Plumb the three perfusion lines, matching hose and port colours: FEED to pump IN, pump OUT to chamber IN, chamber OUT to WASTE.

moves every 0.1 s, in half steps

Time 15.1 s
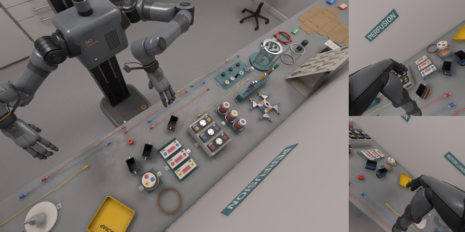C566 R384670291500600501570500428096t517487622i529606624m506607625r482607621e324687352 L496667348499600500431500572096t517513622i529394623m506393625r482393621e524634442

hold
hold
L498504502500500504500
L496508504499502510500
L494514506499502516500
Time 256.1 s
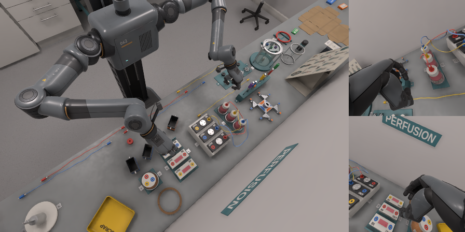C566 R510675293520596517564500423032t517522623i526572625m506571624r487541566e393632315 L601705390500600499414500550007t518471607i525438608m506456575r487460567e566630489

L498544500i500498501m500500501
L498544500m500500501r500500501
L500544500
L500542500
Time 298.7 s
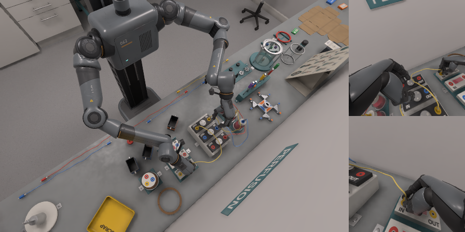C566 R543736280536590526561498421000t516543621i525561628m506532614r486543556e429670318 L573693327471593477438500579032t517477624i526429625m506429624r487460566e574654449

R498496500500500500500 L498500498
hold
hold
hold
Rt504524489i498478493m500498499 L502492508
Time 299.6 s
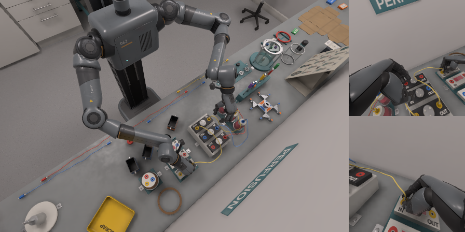C566 R543736280536590526562498421000t517540622i525564628m506531613r486543556e428670318 L574687334474594479437500578032t517477624i526429625m506429624r487460566e575650455

R494490496t498498500i500504500m500505501 L510442563508496492500
R487482489t498491501i501506497m500519507r500499504 L509448553506498494500e499456544
R479472485t499484502i501510495m500528510r500499505 L506460540504500496500e498462534
R473462480t499479502i501514495m500529510r500499505 L503476524504500498500
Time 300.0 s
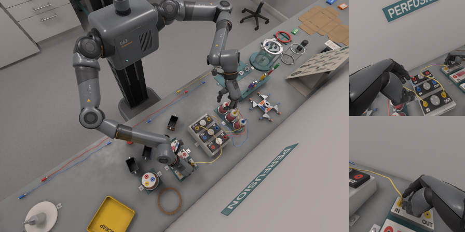C566 R540732278536590526561498421005t518535622i525568626m506546618r487542559e426668317 L576676346479596482436500577032t517477624i526429625m506429624r487460566e575641464

R471450478t499486501i501506498m500524506r500499506 L501490512
R475436480t500495501i500499501m500514503r500499505
R481422487r500499504e473450482
R484414497500498502500 L502500502
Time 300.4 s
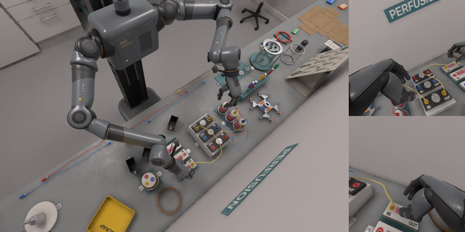C566 R535718274536590526561498421033t517522624i526573625m506570624r487540565e419659313 L576675347479596483436499577032t517477624i526429625m506429624r487460566e575640465

R484412507500498504500r500500501
R477414519498500506500i500499500r500500501 L500498500500498498500
R466420528496500508500
R456424535494498508500 L498500500500500500500
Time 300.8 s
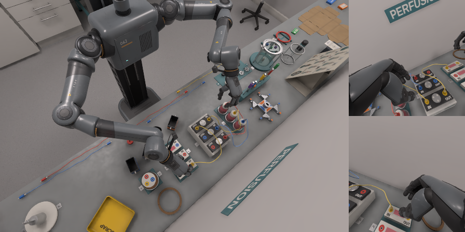C566 R529699277532592524562499421032t517523624i526571625m506571624r487540567e411649311 L577674347480597483435500576032t517477624i526429625m506429624r487460566e575640465

R449428541493496510500
R445428545493496512500
R445430545493498512500e451446507 L500500500
R453438541495498510500e459450510 Le502498500
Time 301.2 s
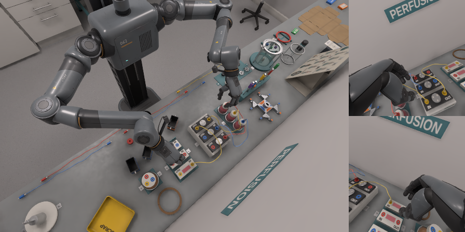C566 R518683286525595519563499423032t517523624i526571625m506571624r487540567e399639313 L576674347480596483435500576032t517477624i526429625m506429624r487460566e575639465

R460450534495498510500
R472464524498498508500
R483476513
R494490506500500502500
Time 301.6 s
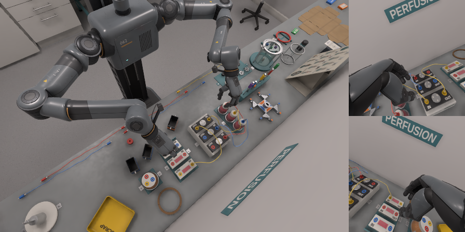C566 R511675292520596517564500423032t517523624i526571625m506571624r487540567e394633315 L576675347480596483435500576032t517477624i526429625m506429624r487460566e575639465

R498498502
hold
hold
hold
B496500490
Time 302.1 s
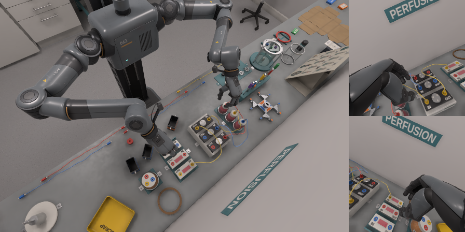C566 R511675292520597516564500423032t517523624i526571625m506571624r487540567e394632315 L576675347480597483435500576032t517477624i526429625m506429624r487460566e575639465

B490500472
R494498500 L494498500 B485501453
B483501444
B482501447
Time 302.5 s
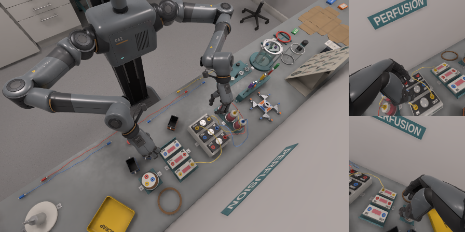C566 R489675290522597514554500416032t517523624i526571625m506571624r487540567e376632327 L561675336478596486445500584032t517477624i526429625m506429624r487460566e575640454

B485501459
B491500476
hold
R510502499 L510504501
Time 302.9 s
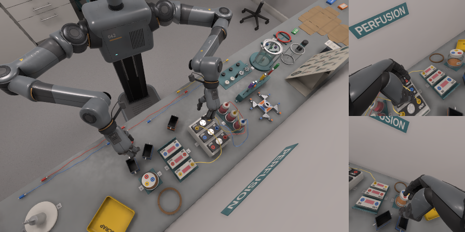C566 R473674291523597512546500411032t517523624i526571625m506571624r487540567e364632338 L549674331477597488453500588032t517477624i526429625m506429624r487460566e573640446

hold
hold
hold
hold
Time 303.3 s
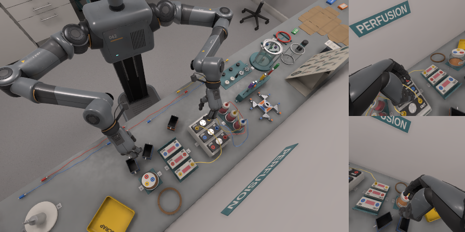C566 R475675291523597512547500412032t517523624i526571625m506571624r487540567e365633337 L550675331477597488452500588032t517477624i526429625m506429624r487460566e573639447

hold
hold
hold
L498500500
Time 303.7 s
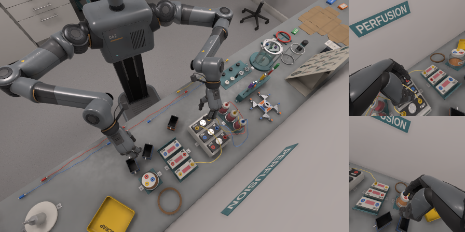C566 R475675290523597512547500412032t517523624i526571625m506571624r487540567e365633337 L550675331477596488452500588032t517477624i526429625m506429624r487460566e573639447

Rt500499500i500501500
Rt500493501i501508502m500494497
Rt500481501i502520502m500482483 L502500500
Rt500471500i503528500m500474463
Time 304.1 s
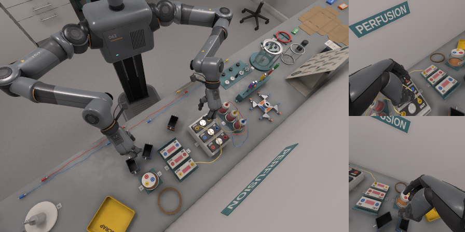C566 R474675290523597512547500412039t517516625i527580627m506563619r487540567e365633337 L550675331477597488453500588032t517477624i526429625m506429624r487460566e573639447

Rt500472497i502525497m500483460
Rt500481497m500493473
Rm500498489
Rm500498493
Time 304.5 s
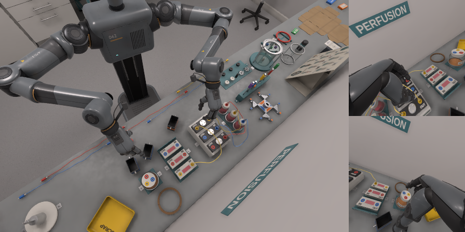C566 R474675291523597512547500412069t517488622i529603624m506545580r487540567e365633337 L550675331477597488452500588032t517477624i526429625m506429624r487460566e573639447

Rm500499495
R498500500t500505502i500496501
R490504499t500511502i499490501
R478510497500500502500i499489500
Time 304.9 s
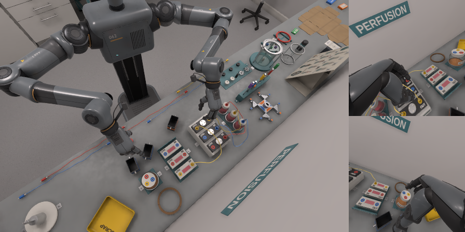C566 R473675290523597512547500412063t517492623i528598626m506544575r487540567e364632337 L550675331477596488452500588032t517477624i526429625m506429624r487460566e573639447

R462516496498502504500t500511500i499492499
R446520493498502504500t500510495i499493493
R438524490498502504500t500510491i499489487
R433528488498502506500t500512485i499488485
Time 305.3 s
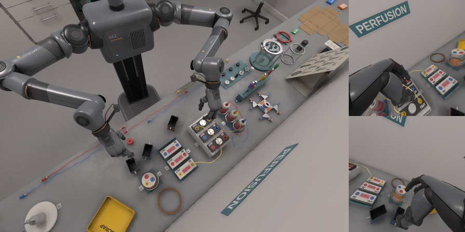C566 R463679289520597510545500411041t517507620i527584619m506544575r487540567e357630342 L550675331477596488452500588032t517477624i526429625m506429624r487460566e573639447

R431530486498502506500t500511488i499490490
R433528484498502504500t500510492i499490495
R433528484498502506500t500510497i499490499
R433528486498502506500t500511499i499495500
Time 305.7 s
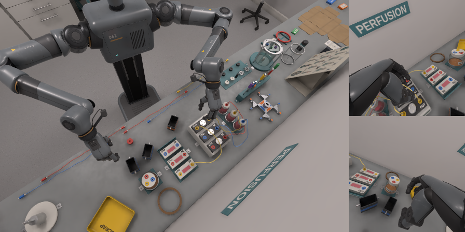C566 R447686285516598508544500410021t517520608i526571609m506544575r487540567e350627350 L550675331477596488452500588032t517477624i526429625m506429624r487460566e573639447

R431530486498502506500t500509500i499495500
R431530488498502506500t500502500i500498499
R430528490498502504500t501504497i499489495m500500498r500500498
R430528492498502506500t500497500i500497500m500499500r500501500
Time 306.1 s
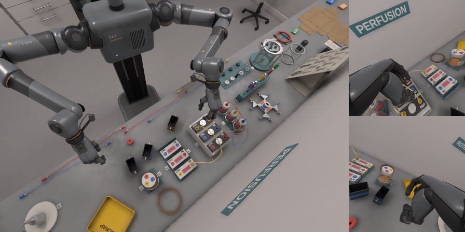C566 R432692283513599506543500410011t517527607i526565608m506544575r487540566e346622357 L550675331477596488452500588032t517477624i526429625m506429624r487460566e573639447

R430528496498502506500t500501500m500500501r500500501
R430528498498502506500t501506499i500495499m500500499r500500499
R430528498498502506500t500500501i500502501m500501500r500499500
R430530496498502506500t500500501i500502501
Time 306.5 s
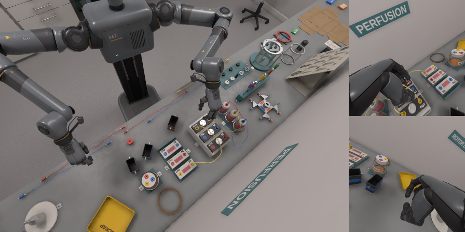C566 R416699282509600504542500409005t518531607i525560607m506544574r487540566e343617363 L550675331477596488452500588032t517477624i526429625m506429624r487460566e573639447

R432530494498502504500t499498501m500500501r500500501
R432530494498502504500
R430528492498502506500
R430528490498502506500
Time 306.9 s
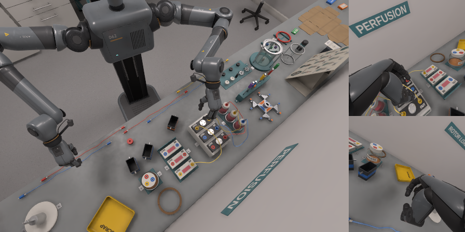C566 R400705280505600502540500408009t517529608i525564609m506544575r487540567e342614367 L550675331477596488452500588032t517477624i526429625m506429624r487460566e573639447

R432528490498502506500
R434530490498502506500
R440534492498502504500
R450544493500502504500
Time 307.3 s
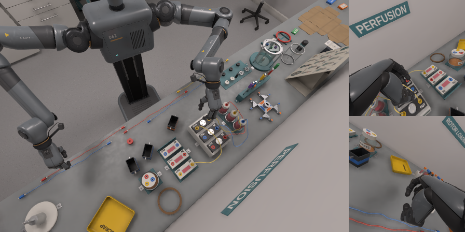C566 R386712278502600500539500408009t517529608i525564609m506544575r487540567e342614368 L550675331477596488452500588032t517477624i526429625m506429624r487460566e573639447

R466554494
R480562495498502502500
R492564496 L500500500
R498562500
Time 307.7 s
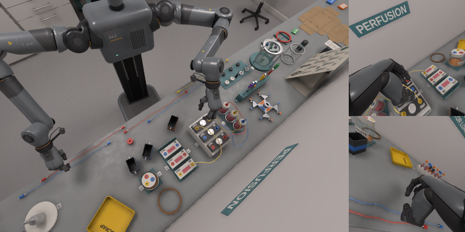C566 R381726277500600500538500407009t517529608i525564609m506544575r487540567e342622363 L550675331477597488452500588032t517477624i526429625m506429624r487460566e573639447

R500554500
R502542500
R502526500
R500514498
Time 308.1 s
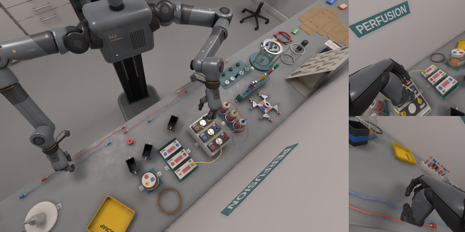C566 R381735278500600500538500407009t517529608i525564609m506544575r487540567e341629361 L550675331477597488452500588032t517477624i526429625m506429624r487460566e573639447

hold
hold
hold
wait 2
R500510500
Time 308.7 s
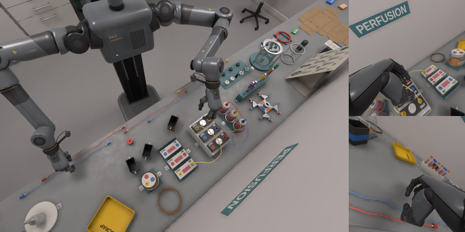C566 R381736278500600500538500407009t517529608i525564609m506544575r487540567e341630361 L550675331477597488452500588032t517477624i526429625m506429624r487460566e573639447

R500522502
R500534502
R498540500
R500540502500498500500
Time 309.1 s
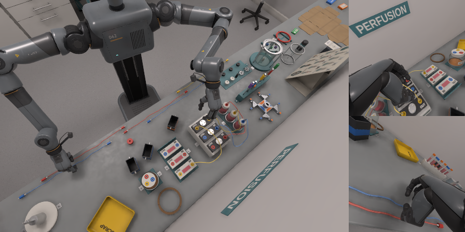C566 R381743278500600500538500407009t517529608i525564609m506544575r487540567e341636360 L550675331477597488452500588032t517477624i526429625m506429624r487460566e573639447

R500532502
R500522500
R500518500
R500512500
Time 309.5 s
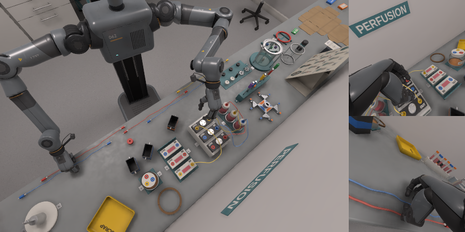C566 R381749278500600500539500408009t517529608i525564609m506544575r487540567e341642360 L550675331477597488452500588032t517477624i526429625m506429624r487460566e573639447

R502508500
R500506500
hold
R500506500i500501500
hold
Rt501502501i500498501
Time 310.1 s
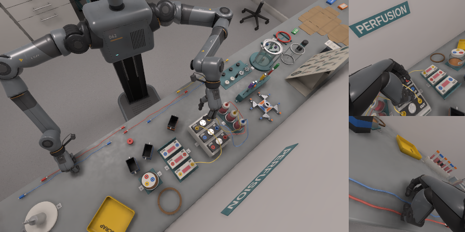C566 R381749278500600500539500408008t517529607i525564608m506544575r487540567e341642360 L550675331477596488452500588032t517477624i526429625m506429624r487460566e573639447

Rt500504501i499496501
R500504500
Ri500495500
Rt500502500i500495500
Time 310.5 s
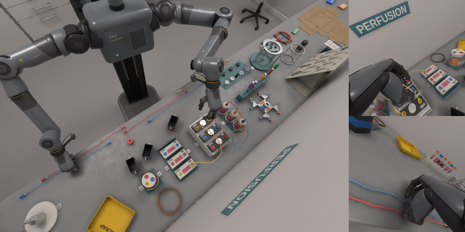C566 R381749278500600500539500408002t517533607i525558609m506544575r487540567e341642360 L550675331477596488452500588032t517477624i526429625m506429624r487460566e573639447

Ri499495500
Rt500502500i500495500
Rt500503500i500495500
Ri500496500
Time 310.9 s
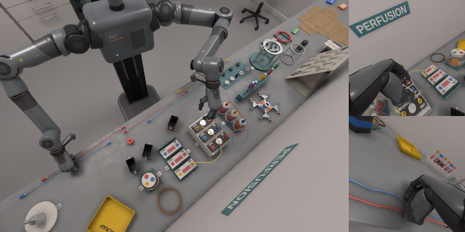C566 R381749278500600500539500408000t517535607i524552608m506544575r487540567e341642360 L550675331477596488452500588032t517477624i526429625m506429624r487460566e573639447

Rt500503501i500496500
Rt500503501i500496500
Rt500504501
Rt500501500i500499499
Rt500502499i500497498m500500499r500500499
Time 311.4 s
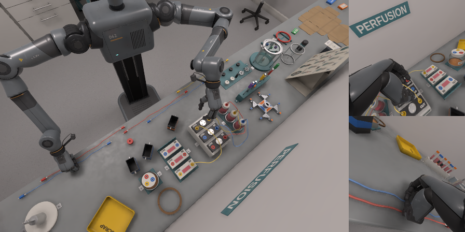C566 R381749278500600500539500408000t518537608i524551609m506544575r487540567e341642360 L550675331477596488452500588032t517477624i526429625m506429624r487460566e573639447

Rt500504498i499495497m500500497r500500497
hold
Rm500500497r500500497
Rm500500497r500500497
